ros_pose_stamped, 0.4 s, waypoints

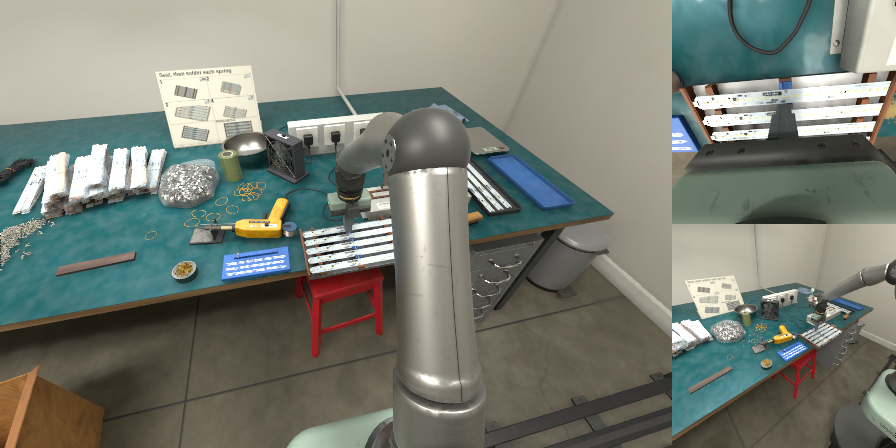R 595 -23 40, 0 0 -100, 2 -100 0, 0. Base. Camera 13 133 640, 70 -14 -70, -20 -98 0
pose: {position: {x: 0.5950, y: -0.0228, z: 0.0401}, orientation: {x: -1.000, y: -0.012, z: -0.002, w: 0.000}}
gripper: {position: 0.0000}
base: {forward: 0.0000, left: 0.0000, turn_left: 0.000}

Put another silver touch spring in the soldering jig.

pose: {position: {x: 0.5960, y: -0.0231, z: 0.0504}, orientation: {x: -1.000, y: -0.008, z: -0.002, w: 0.000}}
gripper: {position: 0.0107}
base: {forward: 0.0000, left: 0.0002, turn_left: 0.000}
